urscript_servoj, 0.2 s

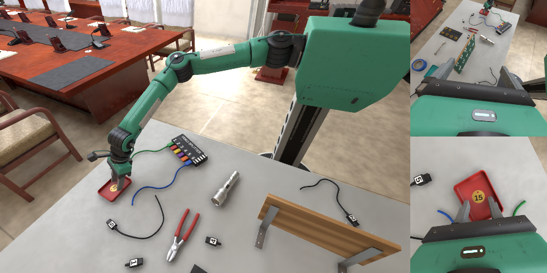R joints 69 69 -91 58 -94 45 22, 633 -748 23, 37 -19 -91, -48 -88 -1, 44. L joints 60 43 -21 124 -79 89 -11, 475 144 435, 20 -76 -62, -98 -16 -12, 110. Torso joints 647. Base. Camera 901 -273 676, -68 -24 -70, -32 95 -1
servoj([1.2064, 1.2100, -1.5939, 1.0188, -1.6434, 0.7806, 0.3859]) # right
rq_move(153) # right
servoj([1.0537, 0.7507, -0.3661, 2.1694, -1.3795, 1.5536, -0.1945]) # left
rq_move(0) # left
set_torso([0.647])
set_base([0.000, 0.000, 0.0000])

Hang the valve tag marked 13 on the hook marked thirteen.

servoj([1.2338, 1.2418, -1.5907, 1.0738, -1.6869, 0.7946, 0.4238]) # right
servoj([1.0531, 0.7513, -0.3652, 2.1705, -1.3788, 1.5534, -0.1943]) # left
set_base([0.000, 0.000, 0.0001])
